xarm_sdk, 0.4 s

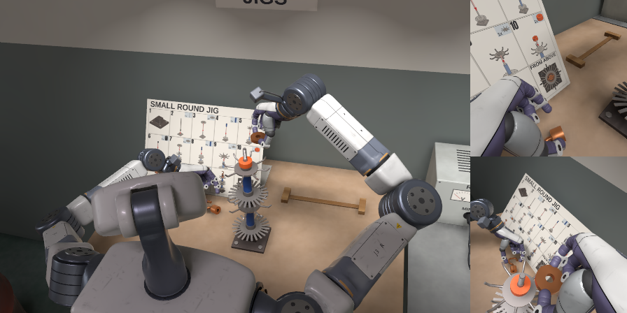R 539 -27 366, -19 30 -93, 84 54 0, 20, tips 17 22 106, 17 70 108, 6 45 62, -10 43 56, -22 42 51. L 603 158 73, -25 -51 -82, -90 44 -1, 25, tips 15 -19 124, 15 -75 125, 6 -44 74, -10 -41 66, -21 -39 60. Base. Camera -361 -301 1075, 73 27 -63, 29 -95 -8
right.set_servo_cartesian([538.7, -27.5, 365.7, -180.0, -20.8, 122.5])
right.set_gripper_position(176)
right.move_thumb(16.9, 22.5, 106.5)
right.move_index(17.0, 70.1, 108.2)
right.move_middle(6.1, 44.6, 62.4)
right.move_ring(-10.0, 43.2, 55.6)
right.move_little(-21.9, 42.0, 51.2)
left.set_servo_cartesian([602.7, 158.1, 72.7, -179.6, -34.7, -116.1])
left.set_gripper_position(224)
left.move_thumb(15.1, -18.9, 124.2)
left.move_index(15.3, -74.7, 125.4)
left.move_middle(6.3, -43.6, 73.8)
left.move_ring(-9.7, -40.6, 66.1)
left.move_little(-21.0, -39.0, 59.6)
base.move(0.0, 0.0, 0.0)

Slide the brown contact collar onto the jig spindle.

right.set_servo_cartesian([520.2, 2.9, 358.4, -180.3, -21.3, 122.6])
right.set_gripper_position(44)
right.move_thumb(16.9, 25.0, 104.9)
right.move_index(17.9, 64.3, 106.4)
right.move_middle(6.1, 44.6, 62.3)
right.move_ring(-10.2, 43.5, 55.3)
right.move_little(-21.2, 41.2, 51.5)
left.set_servo_cartesian([602.5, 158.0, 72.8, -179.6, -34.7, -116.1])
left.set_gripper_position(227)
left.move_thumb(15.2, -18.7, 124.2)
left.move_index(15.4, -73.8, 125.4)
left.move_middle(6.3, -44.3, 73.3)
left.move_ring(-9.7, -40.7, 66.1)
left.move_little(-20.8, -38.9, 59.6)
base.move(0.0, -0.2, 0.0)
